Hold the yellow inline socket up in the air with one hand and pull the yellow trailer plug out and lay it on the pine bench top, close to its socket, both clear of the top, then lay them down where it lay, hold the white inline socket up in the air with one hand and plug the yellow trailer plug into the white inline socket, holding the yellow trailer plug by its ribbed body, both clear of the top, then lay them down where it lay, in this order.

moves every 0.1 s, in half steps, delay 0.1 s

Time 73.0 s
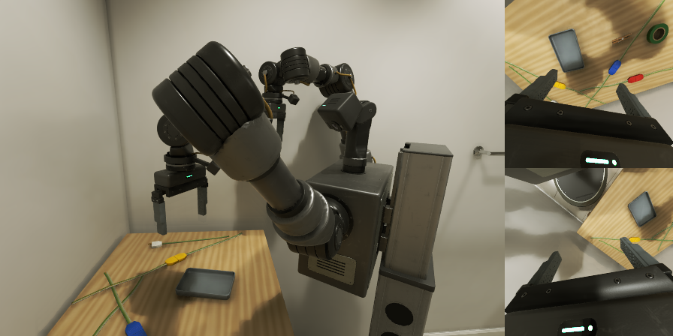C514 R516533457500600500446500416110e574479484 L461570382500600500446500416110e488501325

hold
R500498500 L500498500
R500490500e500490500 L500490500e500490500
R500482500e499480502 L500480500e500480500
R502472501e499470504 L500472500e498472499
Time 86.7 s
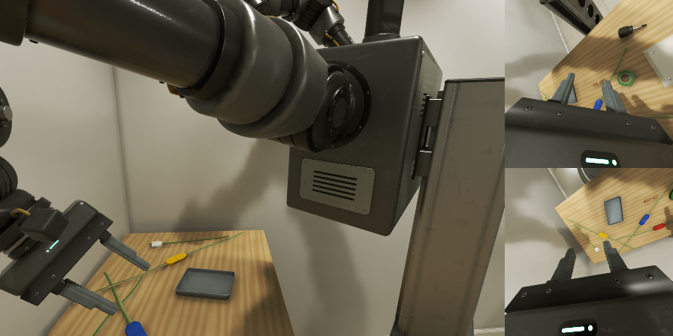C514 R481515430497600508485507401052e538433457 L462570325564570531456567440052e452485262

R456602501500474515500e458552529 L565548561527492479500
R457604498499474518500 L566538578527492485500
R458604494498476520500 L561530597529494492500
R458606494498476520500 L557524611530496498500
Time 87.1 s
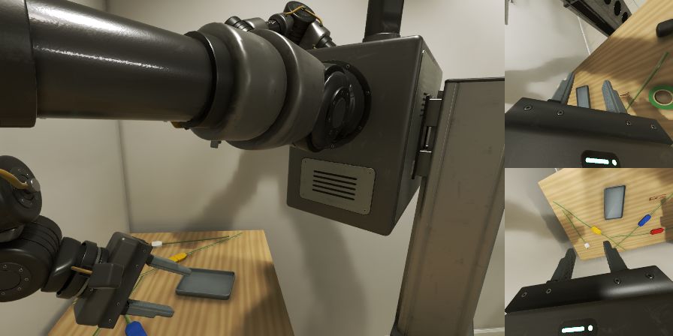C514 R472536430485599505502506400052e529444462 L475578341570554547468582453052e450500262

R459606492498474520500e459566519 L545518622529498507500
R459602492498474520500e464566516 L531514626529502515500
R461602492498474520500e465572519 L517516630530508526500
R462602495497474518500e467580521 L503520630530514532500
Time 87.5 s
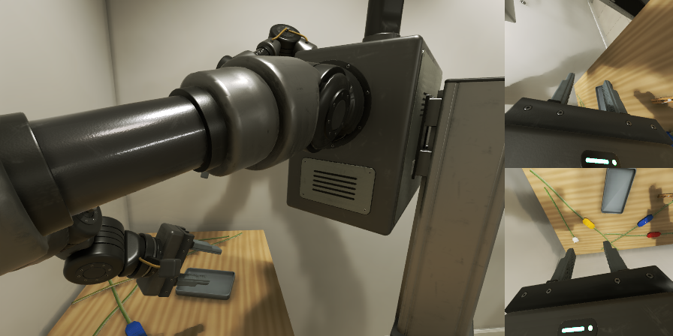C514 R463558428471596500520506402052e521459466 L483582367566549556459587472052e448526269

R463598499497474516500e472588529 L483524626528520540500
R463594504496474513500 L468528622527526543500
R465590506494472513500 L451534615525534549500e457564629
R469586507495472511500e492598539 L439538605524538553500e455532631
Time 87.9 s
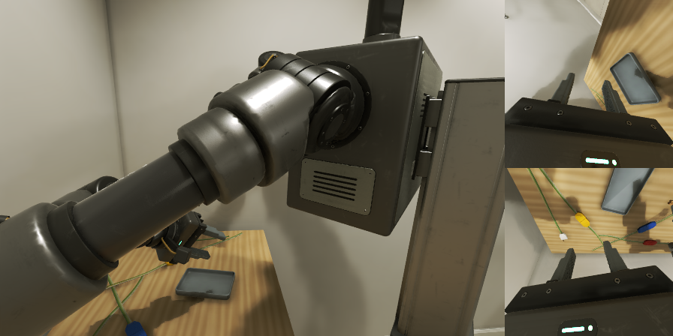C514 R455578428463592490538506408052e516477472 L477588392561557555432573499052e441547292

R470584510496472507500e496598534 L427544597523542557500
R471580512494474505500 L419548589518546558500
R471572512494476505500e504584522 L414548579516548557500e464482621
R475568513494476505500e505582518 L410548571515548555500e465462611
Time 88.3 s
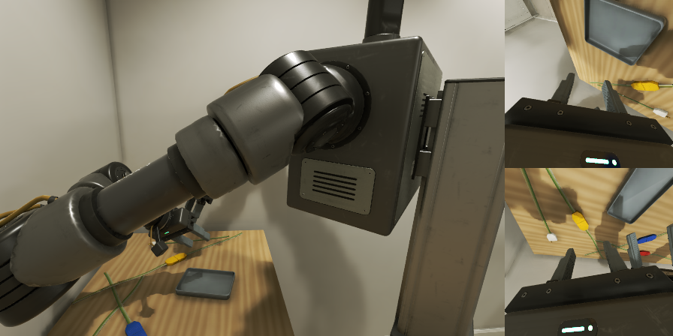C514 R449595429462590480555504416052e515497477 L460598411552572546415539534052e433547319

R478564512493478502500e502568507 L410548563512546552500e472460602
R480558513493478502500 L412546557509546548500
R480550511493480502500 L421542549506542543500
R485544510496484501500e504554495 L430536540503536538500
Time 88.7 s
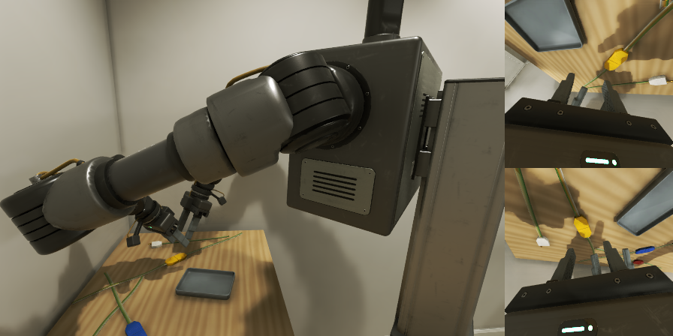C514 R445607432465589469568501426052e515510477 L443607423539585536424508564052e428540340

R492526506e503538497 L458524523501522523500
R498508501500498500500
hold
hold
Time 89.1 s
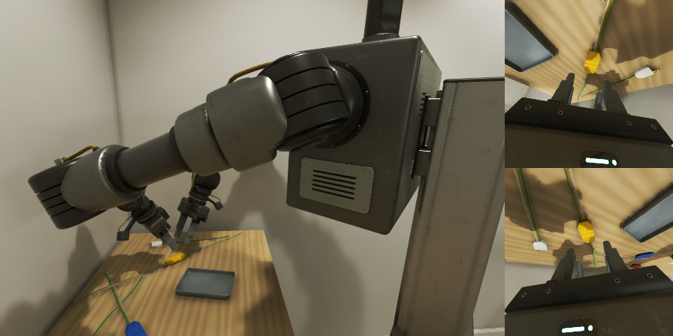C514 R443611433467588467570500429052e515514476 L437610426534588533430500571052e428538346

hold
R500508500 L499508502
R498518499 L501518504
R495530496500498500500 L505532506
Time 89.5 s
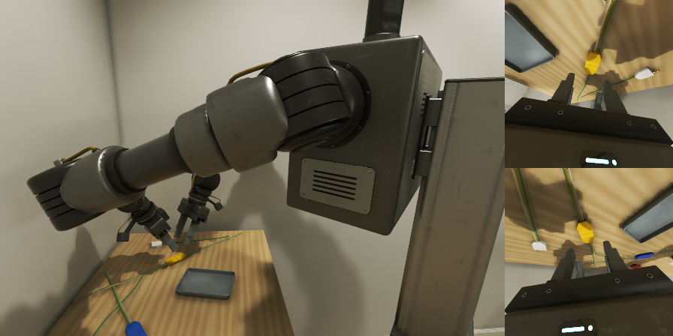C514 R443612433467588467570500429052e515516476 L437612427534588533430500571052e429539346

R491540495 L505540506500498500500
R493546496e500548479 L503546505
R495546496e502550480 L503546505
R498538499 L503538503
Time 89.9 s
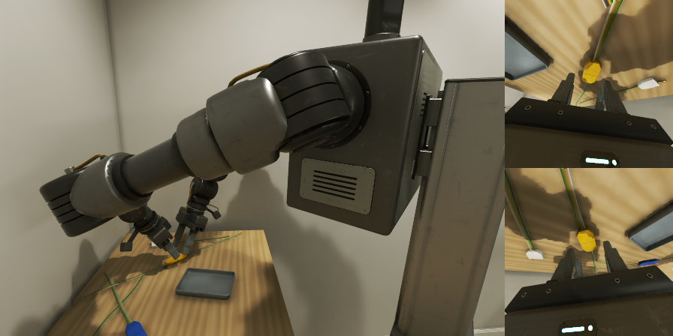C514 R442621432467588467571500430052e515525471 L438621428534588533429500571052e431543349

R498530499 L502530501
R500520500 L500520500
R501512498 L500512500
hold
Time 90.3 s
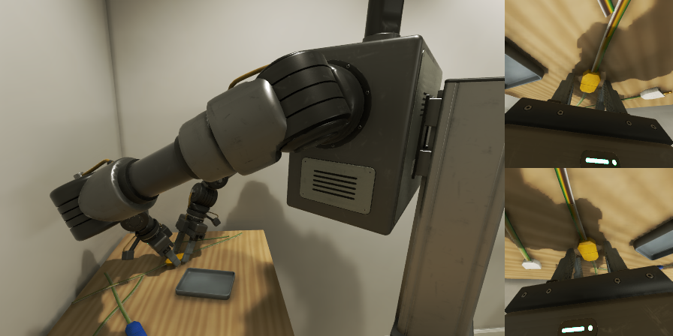C514 R441626431467588467571500429052e515529469 L438626428534588533429500571052e433545350

hold
R500500500500500500460 L500500500499498502460
R500500500500500500460 L500500500499498502460
R500500500500500500460 L500500500500500500460
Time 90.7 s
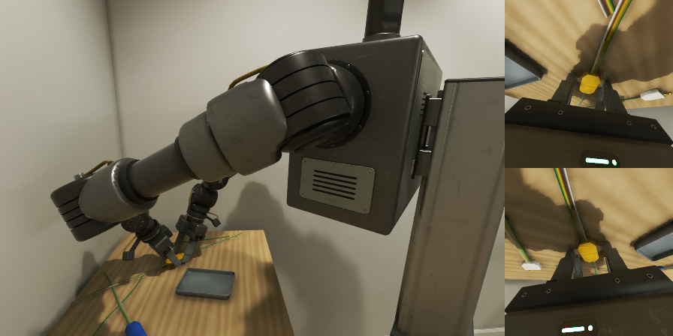C514 R441626431467588467571500429042e515529469 L438626428533588533429500570047e433545350

R500500500500500500460 L500500500500500500460
R500500500500500500468 L500500500500500500467
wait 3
R499488502 L502488501
R500476500 L502476501
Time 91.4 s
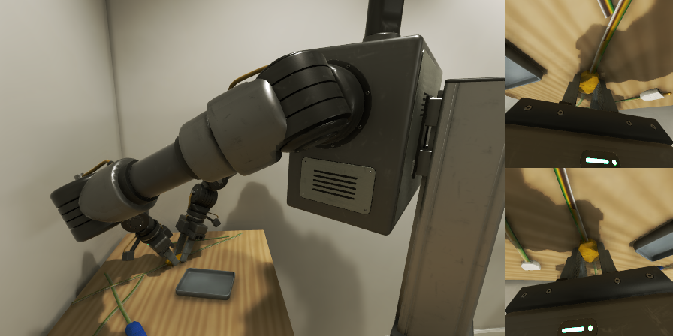C514 R442626431467588467571500430031e515529469 L438626428533588533429500570031e433545350

R499456502 L500456500
R500442500 L502442499
R499440502 L502440501
R502450501 L502450499
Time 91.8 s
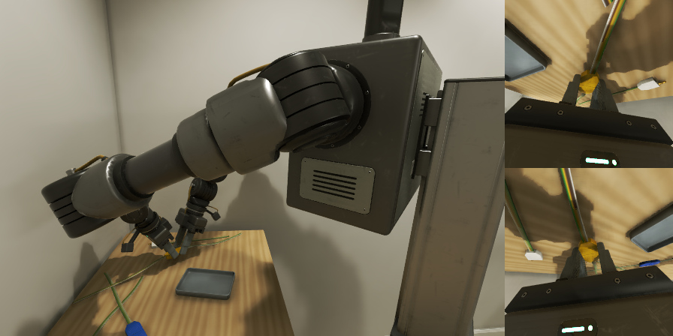C514 R441617431467588467571501430031e515521473 L438617428532588534428500570031e430541347

R503466505 L501466498
R506484508e504482514 L499482498
R511496514e504488514 L495496496
R516500517 L492500491
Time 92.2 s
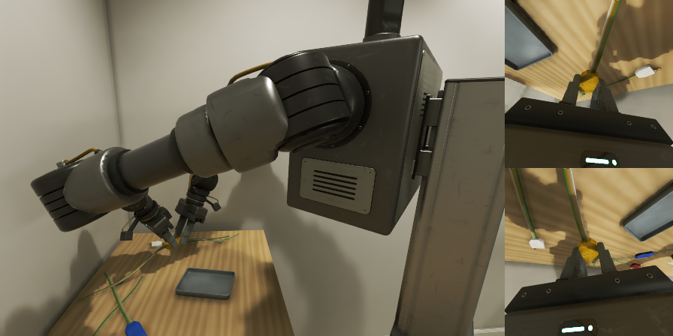C514 R442611432466588467571500430031e516517476 L438611428533588534429500570031e429539347

R520500523 L489502488
R526502526 L484502485
R528504531503500497500 L479504481
R528504533 L477504479
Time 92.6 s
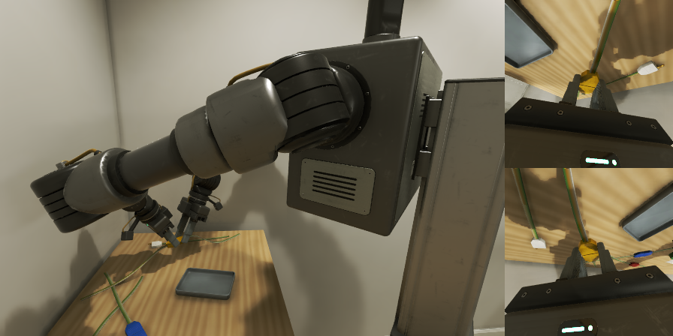C514 R444611434466588466571500430031e518517480 L438611428534588534429500571032e429539346

R512498514
R508500507 L499500498
hold
hold
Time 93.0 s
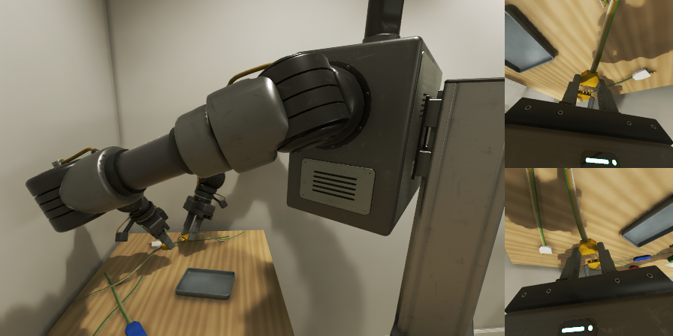C514 R447611437467588467571500430031e519516483 L436611426533588533429500570031e428538345

hold
R494504505500504500500 L502504501
R486510511500508500500 L502510501
R475520520500512500500 L502518501
R467528528500516500500 L503526503
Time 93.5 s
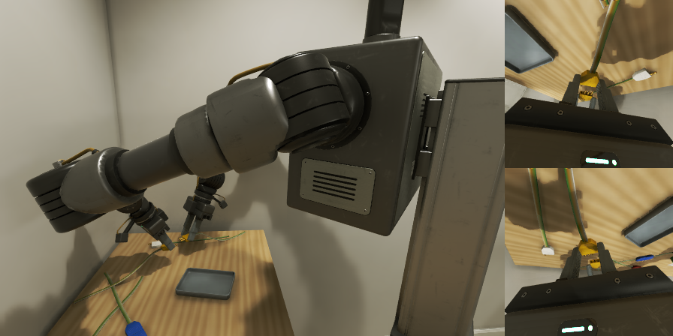C514 R445612439466588468568500427031e519518481 L436612426533588533429500570031e429539346

R461538526500518500500 L505538506
R463544520500518500500 L508546509
R469546512502512501500 L510548509
R476542503501508502500 L511544512
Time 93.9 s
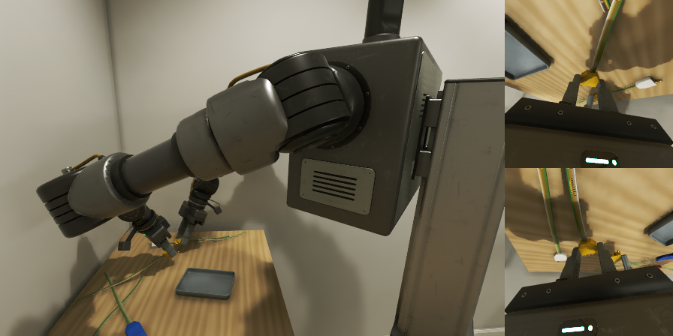C514 R438620444463588472559499419031e516527473 L437620427533588533429500570031e431544349

R486530498 L510530507
R494518498500502500521 L507516506500500500521
R498506499
hold
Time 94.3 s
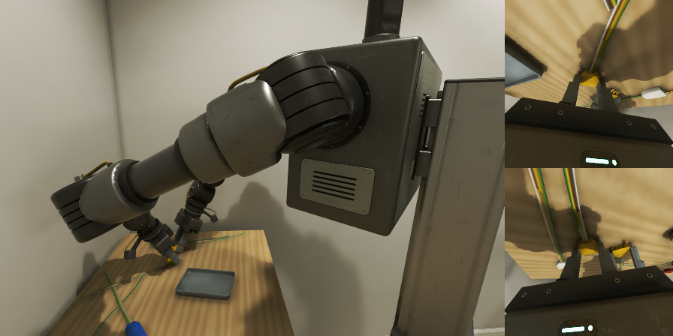C514 R435626444462588473557500418031e516531468 L439626429533588533429500570033e433546351

hold
hold
R500500500
hold
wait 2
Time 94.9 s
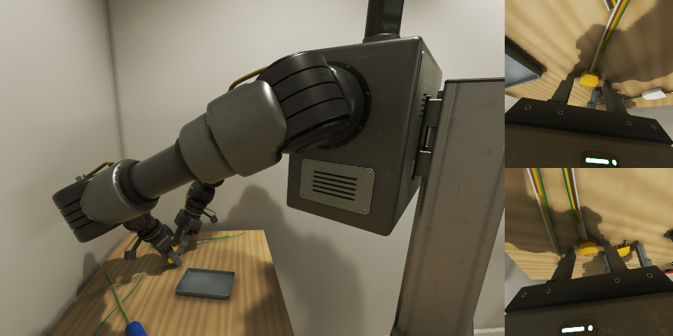C514 R435626444462588473557500418052e516531468 L439626429533588533429500570052e433546350

R500492500 L500492500
R500484500 L499482498
R500474500 L495468496500496500500
R502466501e499466518 L490456493500490500500
R501458502503500497500 L482442490502480501500
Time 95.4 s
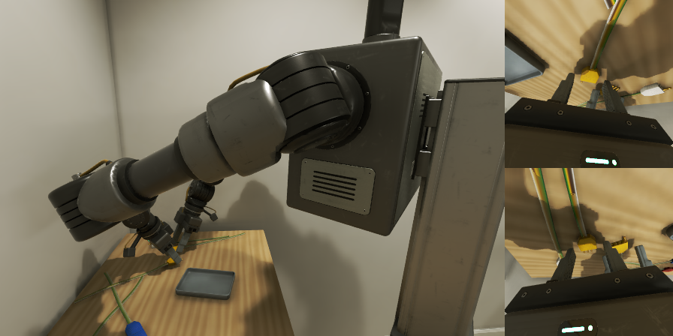C514 R435622444462588473557500418052e515527471 L438621428532588534427500569052e431544348

R504456501504500495500 L475436486500470500500
R502458499504500493500 L468438480500458500500
R501468502506500493500 L465446479500448500500
R502478501504500493500 L461458476501444498500e492490441
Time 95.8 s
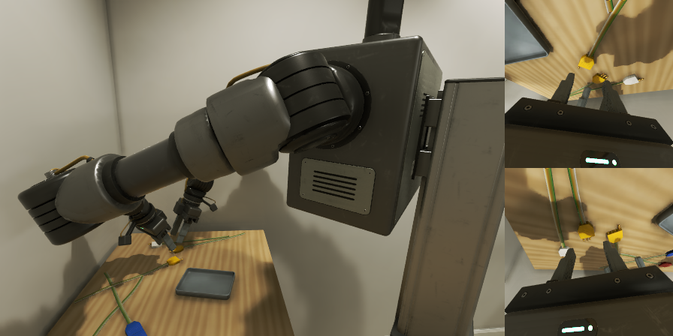C514 R435614444465590476557500418052e514519472 L432609425522588541413500549052e429541336

R502486501504500495500 L457468475501442498500e495490446
L458482473500444500500
L460488473500444500500
L464490475500450500500
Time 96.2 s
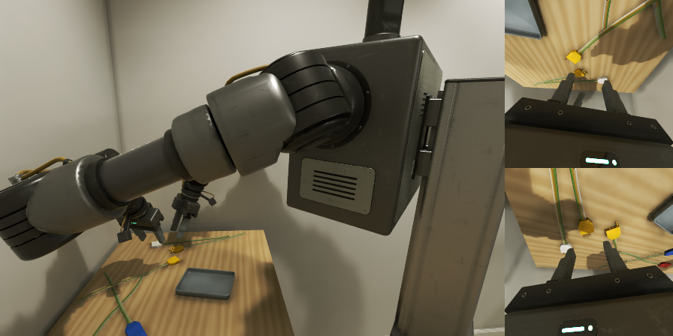C514 R435611444467592478557500418052e513518471 L424603419504588547400500509052e428540326

L470492476500458500500
L478492483500468500500
L484494489500478500500
L493498496
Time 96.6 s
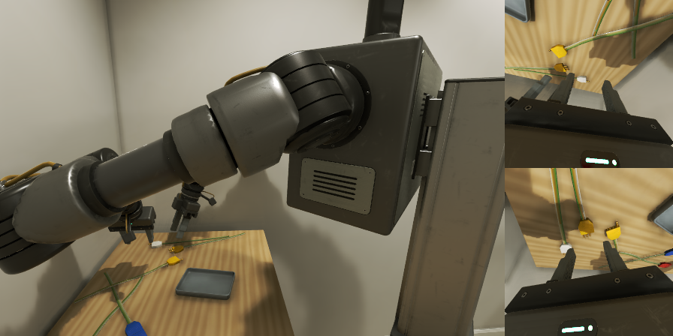C514 R436611444467592478557500418052e513518471 L418601415491588546402500481052e428540322

hold
L502500501500500500500
hold
hold
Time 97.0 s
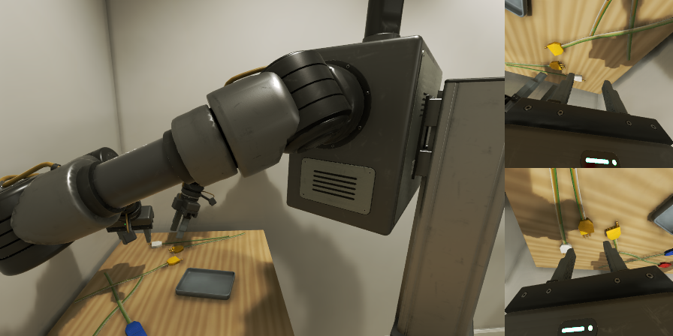C514 R436611444467592478557500418052e513518471 L417601415490588546402500478052e429540322

R502506501
R502516501 L500500500
R502530501
R502540499
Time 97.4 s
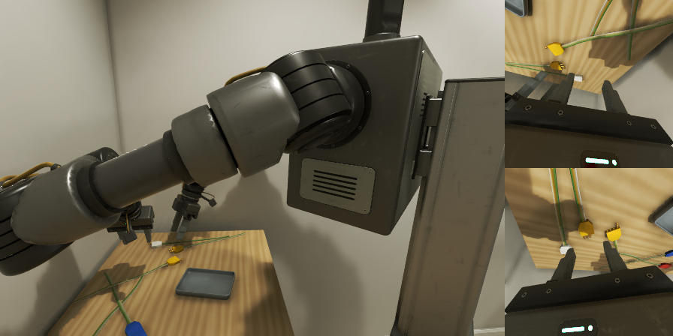C514 R436614444467592478557500418052e513520470 L417601415490588546402500478052e429540322

R502544499
R500542500
R500536500
R502530499
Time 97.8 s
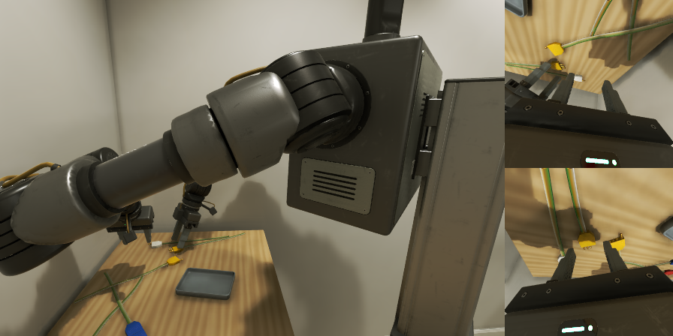C514 R436623444467592478557500418052e513527465 L417601415490588546402500478052e429540322

R502518501
R502512501
hold
hold
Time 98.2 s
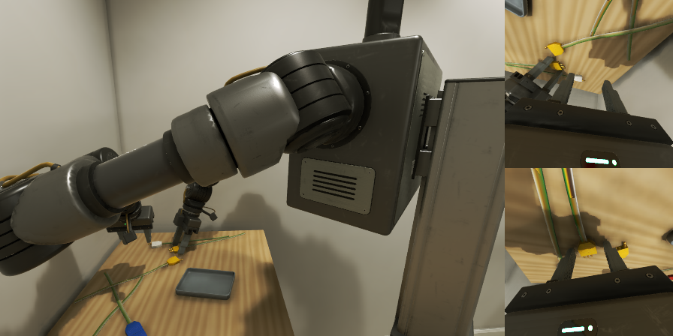C514 R436626444467592478557500418052e513530464 L417601415490588546402500478052e429540322

hold
R500498500500500500460
R500500500500500500460
R500500500500500500460
hold
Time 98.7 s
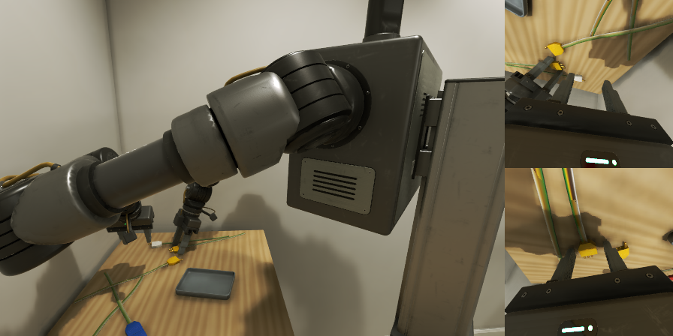C514 R436626444467592478557500418038e513530464 L417601415490588546402500478052e429540322

R500498500500500500462
hold
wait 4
R500492500
R502480501
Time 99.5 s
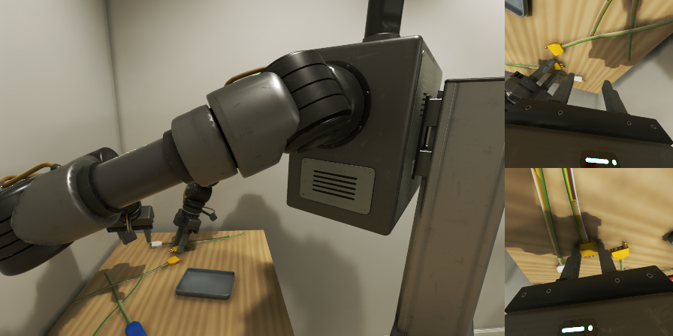C514 R436626444467592478557500418031e513529464 L417601415490588546402500478052e429540322

R507464498
R516450496500498500500 L501500502
R529436488498496499500 L499502510502492501500
R543430482498494499500 L494508519501484502500
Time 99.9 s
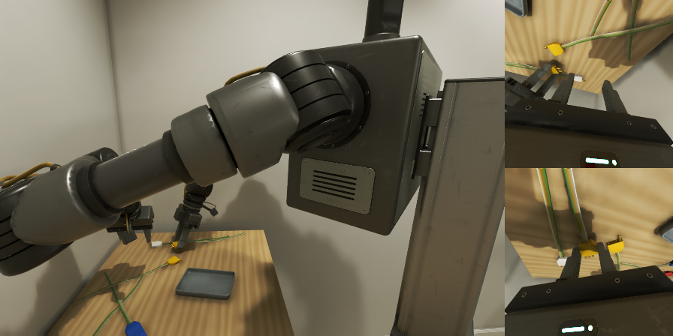C514 R438618443467592478557501418031e515521473 L417601415490588546403500478052e429540323

R557434469500490500500 L490514534503470503500
R567444457500486500500 L485520550505458506500
R573458445499482498500 L481526563508446507500
R576470435499478498500 L479530571508438507500
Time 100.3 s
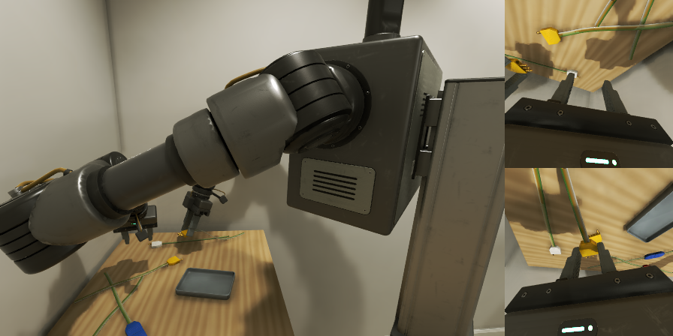C514 R450605436468592475563501423031e519512483 L414605423477586545411499455052e431546332

R576478427499476498500 L479528569508434507500
R577484425501476498500e498486499 L486522562507432506500
R571486429500478500500e497488497 L493516552503432503500
R559488441498480499500e495490494 L500508544502432501500e544518611
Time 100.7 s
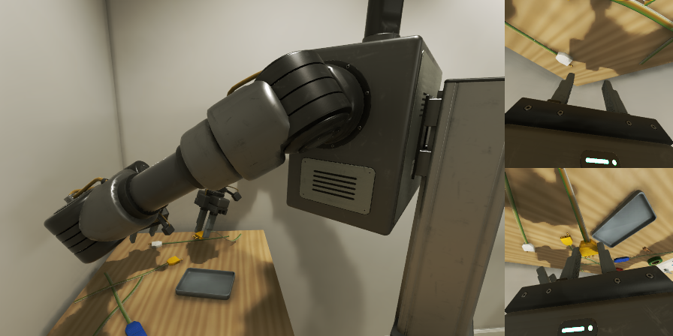C514 R466600422474592471575501434031e520509485 L411610437455583533440499420052e438553352

R544492457498486499500 L506504537500432500500
R526496474500492500500 L509500534501432498500
R515498486500496500500 L514500531501432496500
L514500529499434498500
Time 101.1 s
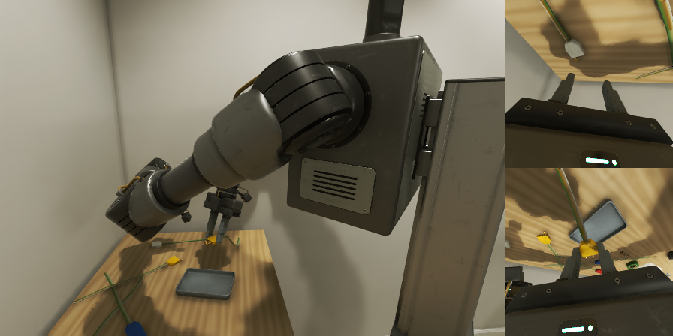C514 R474599414476592468581501441031e519508484 L411611445446584509485501401052e449555375

L515500527499440498500
L514498523499448498500
L510498515501462498500
L507498511500476500500
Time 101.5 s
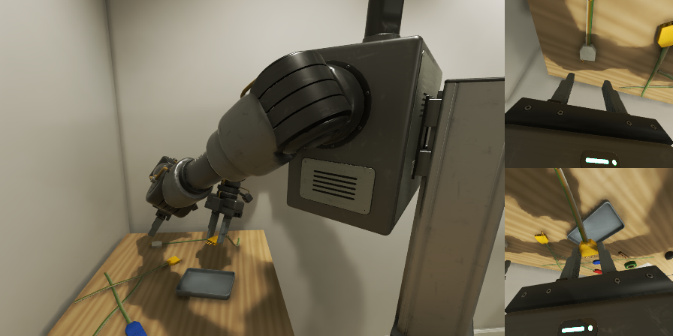C514 R474599414476592468581500441031e519508484 L414611450449585487525500403052e458549391

hold
hold
L500500500500500500500
hold
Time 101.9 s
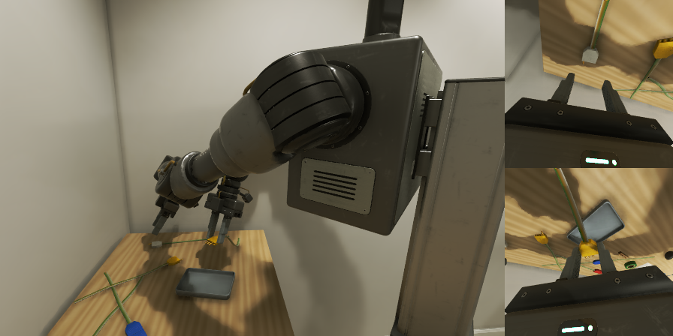C514 R474599413476592468581500441031e519508484 L415611451450585483532500405052e459548392

hold
L499506502
L499516502e501494504
L500530500e504496507
